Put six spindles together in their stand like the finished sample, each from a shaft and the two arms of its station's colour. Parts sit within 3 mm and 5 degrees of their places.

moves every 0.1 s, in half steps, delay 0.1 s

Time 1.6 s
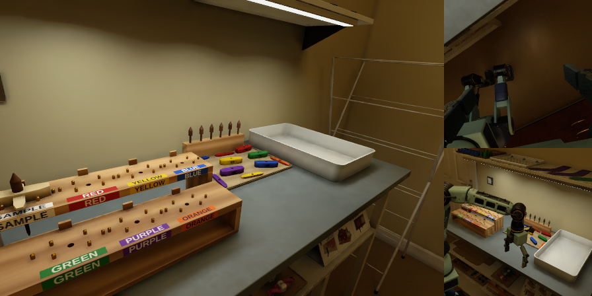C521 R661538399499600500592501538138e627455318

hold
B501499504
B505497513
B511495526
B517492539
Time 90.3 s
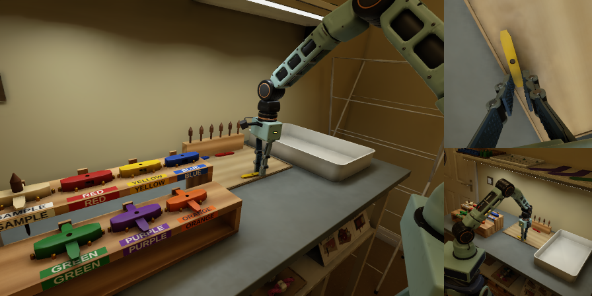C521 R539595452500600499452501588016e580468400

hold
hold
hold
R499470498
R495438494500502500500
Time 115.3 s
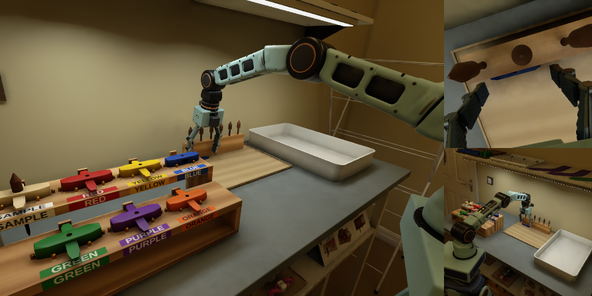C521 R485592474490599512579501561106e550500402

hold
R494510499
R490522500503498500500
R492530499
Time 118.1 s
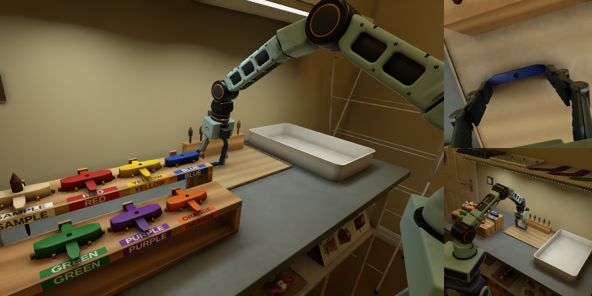C521 R495597460489598514579500562093e556482397

hold
hold
R500500500500500500510
hold
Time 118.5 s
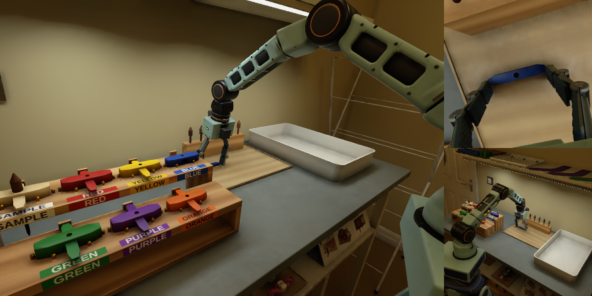C521 R495597460489599513579500562093e556482397

hold
hold
R500496500
R500472500
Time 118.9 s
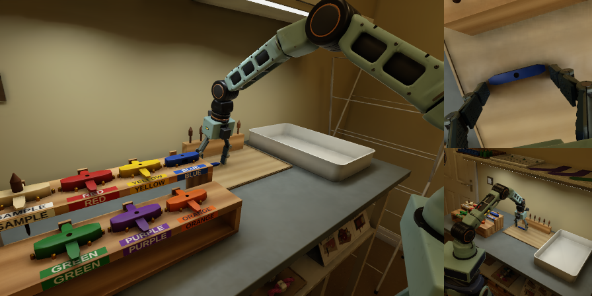C521 R495597460489599513579500562103e556482397

R500444500500498500460
R502422499499490498460
R503416500496478498460
R501418502496464498460
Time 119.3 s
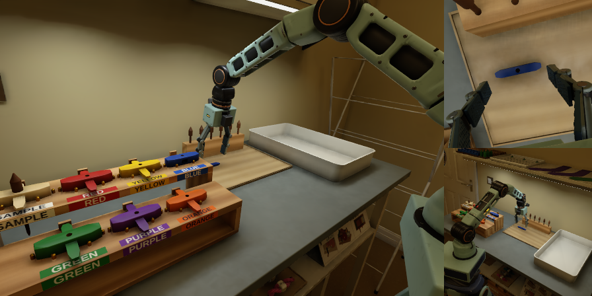C521 R495584460489599512575500566092e559477395

R501426502496452495460
R502430503498444494460
R505432506496444495470
R508438511496450495500
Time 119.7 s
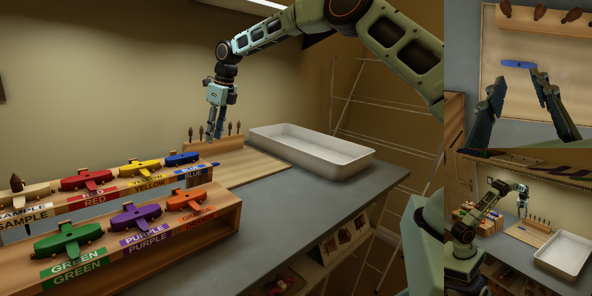C521 R496567460489599506545500589036e564473396

R511458515498458494500
R510496517498460494500
R512532521498458494500
R511558519499452496500
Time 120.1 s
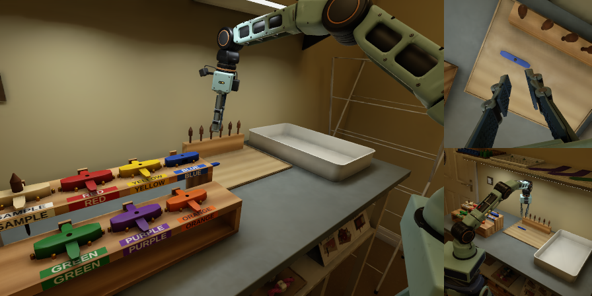C521 R498561464491600501513500599028e565477400

R508568514501446494500
R504570509503446493500
R501574504501444494500
R500570503502446496500
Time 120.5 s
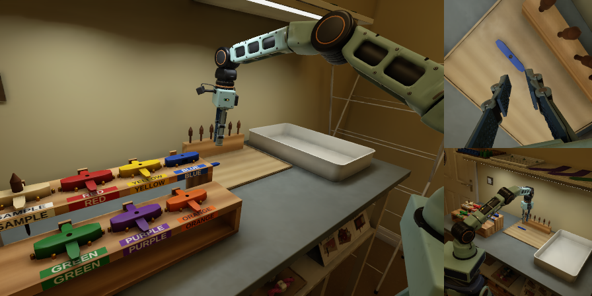C521 R499576466496600498473501596028e563487405

R502566503504448495500
R501554502502458496500
R500538500502470496500
R500518500502484499500
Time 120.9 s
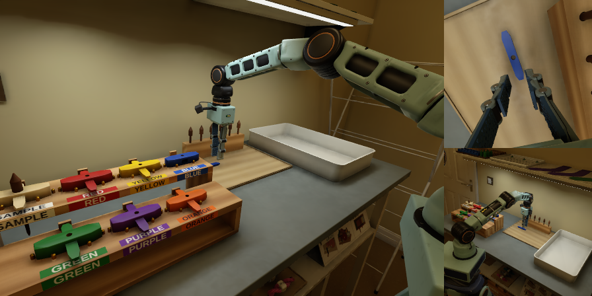C521 R500589467499600498442501581028e561496408

hold
hold
R498512501
R497522502
